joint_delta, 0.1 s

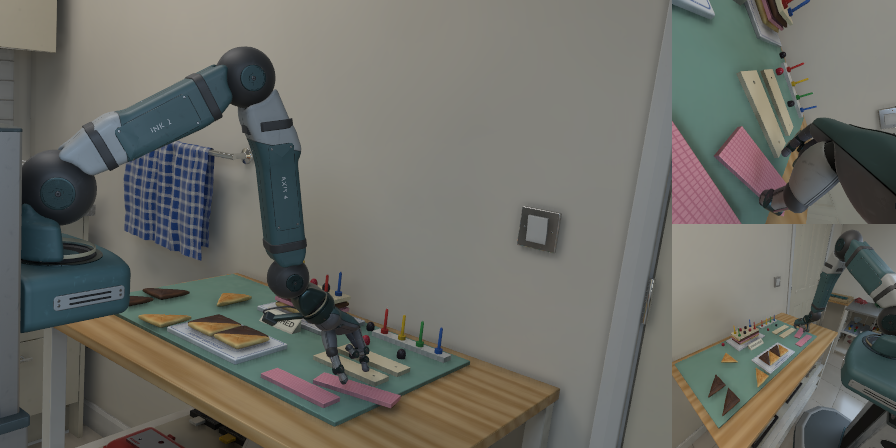R joints 26 49 120 -36 -39, 533 -245 49, 7 -45 -89, 100 6 5, 36, tips 15 12 124, 15 82 125, 6 44 74. Torso joints 721. Base. Camera -469 -996 572, 76 63 -19, 65 -75 10

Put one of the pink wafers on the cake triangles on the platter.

R506504489515453501t500499500i499500500m500500501 B500500500
